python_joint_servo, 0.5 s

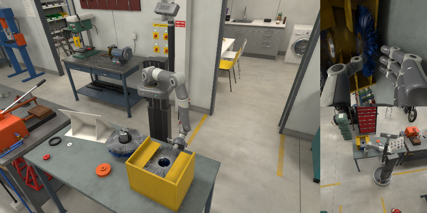R joints -58 72 0 101 -135 74 -28, 561 380 53, 91 -7 -42, -42 3 -91, 32, tips 0 -29 176, 30 27 178, 0 26 178, -30 27 178. Torso joints 964. Base. Camera 1520 724 1192, -76 -34 -55, -38 93 -4
arm.servo_j([-1.004, 1.253, 0.008, 1.757, -2.359, 1.284, -0.493])
arm.gripper.move(0.032)
arm.move_thumb(0.000, -0.029, 0.176)
arm.move_index(0.030, 0.027, 0.178)
arm.move_middle(0.000, 0.026, 0.178)
arm.move_ring(-0.030, 0.027, 0.178)
torso.move(0.964)
base.move(0.000, 0.000, 0.000)

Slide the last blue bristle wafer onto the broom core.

arm.servo_j([-0.977, 1.260, 0.002, 1.730, -2.372, 1.263, -0.503])
arm.gripper.move(0.033)
arm.move_thumb(0.000, -0.030, 0.176)
arm.move_middle(0.000, 0.026, 0.177)
